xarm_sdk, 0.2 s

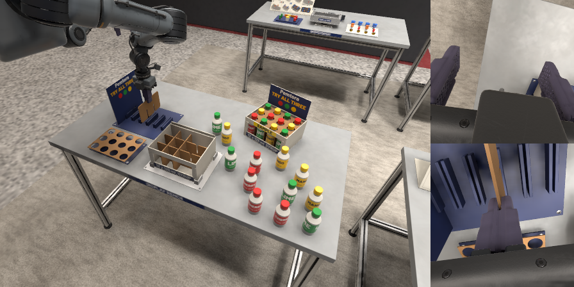R 379 -13 134, 1 0 -100, 28 -96 0, 2. L 576 393 285, 7 0 -100, 32 -95 2, 94. Base. Camera -197 -935 826, 55 48 -68, 66 -75 1
right.set_servo_cartesian([379.3, -12.9, 133.7, 179.9, -0.3, 16.0])
right.set_gripper_position(16)
left.set_servo_cartesian([576.1, 392.6, 284.6, 179.0, -3.6, 18.9])
left.set_gripper_position(850)
base.move(0.0, 0.0, 0.0)

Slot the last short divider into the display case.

right.set_servo_cartesian([375.8, -34.6, 181.7, 179.9, 0.0, 16.0])
right.set_gripper_position(0)
left.set_servo_cartesian([576.2, 392.1, 284.7, 179.0, -3.6, 18.9])
base.move(0.0, 0.2, 0.0)
